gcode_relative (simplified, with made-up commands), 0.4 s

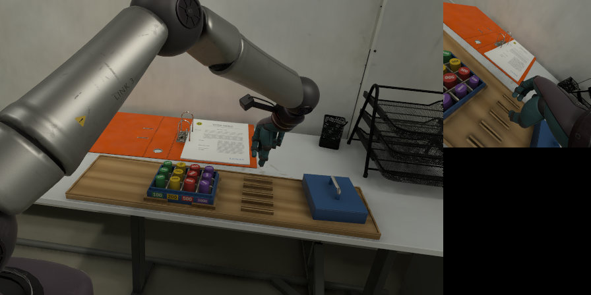R 611 -387 117, 0 9 -100, 100 7 1, 29, tips 15 25 124, 24 69 126, 6 69 126, -10 40 66, -22 39 60. Base. Camera -205 -222 538, 90 -7 -44, -4 -100 8

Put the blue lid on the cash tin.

G91 G1 X-12.4 Y-91.8 Z0.0 A1.2 B0.7 C-11.6 S29.2
